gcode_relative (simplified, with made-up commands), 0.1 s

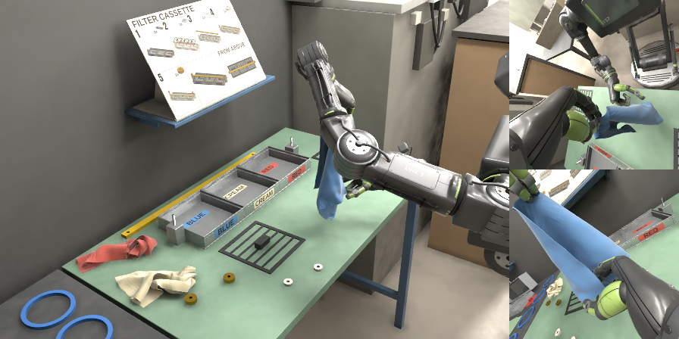R 453 51 145, 37 89 -26, 92 -38 0, 34, tips 15 22 124, 24 71 125, 6 71 125, -10 40 66, -22 39 59. L 497 31 338, 29 -9 -95, 75 63 17, 0, tips 15 -45 121, 23 -56 124, 7 -55 124, -10 -43 56, -22 -42 51. Base. Camera -14 1237 915, 48 -74 -48, -85 -52 -5

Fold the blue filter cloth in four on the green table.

T1 G91 G1 X0.0 Y0.0 Z0.0 A0.0 B0.0 C0.0 S34.9
